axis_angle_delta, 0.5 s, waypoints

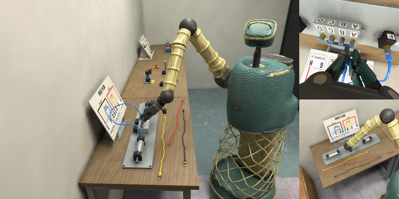R 779 -274 1018, 47 -51 -72, 74 67 0, 11. Base. Camera 1357 813 1793, -45 -77 -46, -84 54 -8

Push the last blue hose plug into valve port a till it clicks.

position: 0.0 -0.2 -0.2; rotation: -0.88 0.48 -0.08 0.1; gripper: 0.0
base: 0.0 0.0 0.0
